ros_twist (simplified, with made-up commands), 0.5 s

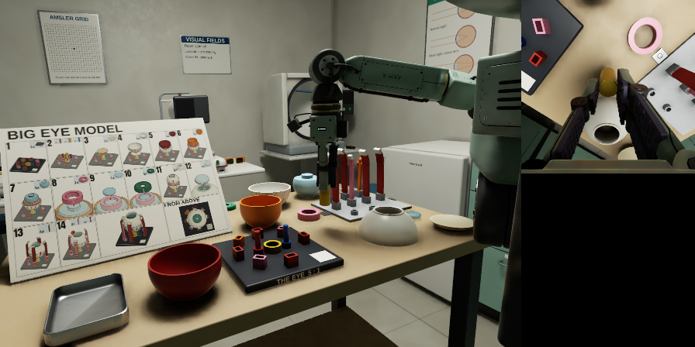R 598 91 114, 1 1 -100, 80 -60 0, 22. Base. Camera -59 412 282, 95 -25 -20, -26 -96 -4

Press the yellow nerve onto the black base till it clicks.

twist: {linear: {x: -0.092, y: 0.239, z: -0.004}, angular: {x: 0.01, y: -0.01, z: 0.96}}
gripper: {position: 0.013}
cmd_vel: {linear: {x: 0.000, y: 0.000}, angular: {z: 0.000}}
